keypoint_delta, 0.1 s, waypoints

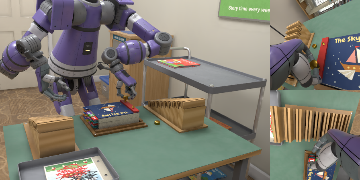R -257 357 1011, 91 42 -5, -42 91 2, 28, tips 15 26 125, 21 68 126, 4 69 125, -12 69 121. L -22 452 1231, 1 100 1, -89 0 45, 11, tips 17 -28 107, 18 -64 108, 7 -45 63, -10 -43 55. Base. Camera 538, 1 31 95, 100 -4 0

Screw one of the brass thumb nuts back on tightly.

R501500500501497500497505500t500500500i500500500m500500500r501499500 L499506499511500496491500504t500494497i501508497m500500500r500500500 B500500500
